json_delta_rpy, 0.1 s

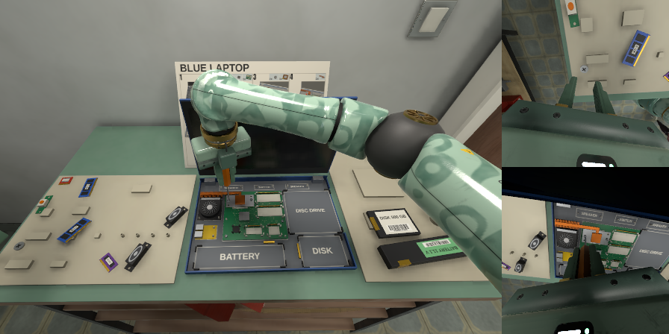R 484 53 110, -1 -1 -100, 38 -93 0, 16. L 364 531 82, 0 0 -100, -30 -95 0, 32. Base. Head -1 47. Camera 151 -1 508, 68 -1 -73, -1 -100 0

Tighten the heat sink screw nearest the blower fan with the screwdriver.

{"right": {"position": {"x": -0.3, "y": 0.1, "z": 0.3}, "rotation": {"roll": 0.0, "pitch": 0.0, "yaw": 11.5}, "grip": 0.10}}
